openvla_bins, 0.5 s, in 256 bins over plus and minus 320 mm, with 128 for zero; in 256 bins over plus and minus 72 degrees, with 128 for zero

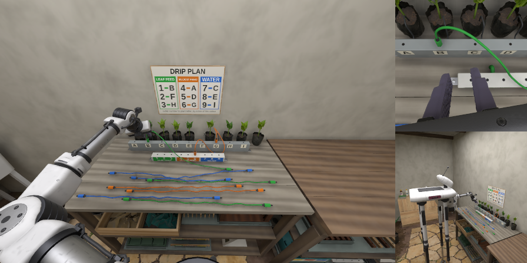R -284 20 732, 3 35 94, 98 -22 5, 27. Base. Head 0 34. Camera 1433, 0 -83 -56

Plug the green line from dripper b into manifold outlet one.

188 136 121 91 116 84 62 128 128 128 128 128
